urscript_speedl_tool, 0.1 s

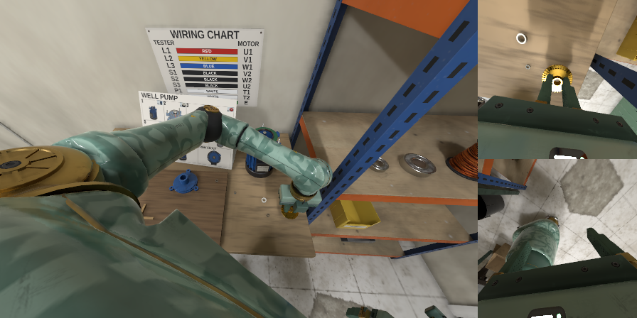R 350 605 -85, 0 100 -1, 73 -1 -68, 110. L 179 531 221, 1 100 0, 100 -1 -7, 19. Base. Head 36 50. Camera 592, 0 77 64, 100 0 0

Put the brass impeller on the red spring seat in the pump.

speedl(in_tool([0.000, 0.000, 0.000, 0.00, 0.00, 0.00]), a=5) # right
rq_move(0) # right
speedl(in_tool([0.097, -0.042, -0.202, 0.00, 0.00, 0.00]), a=5) # left
rq_move(255) # left
set_base([0.000, 0.000, 0.00])
set_head([0.00, 0.00])
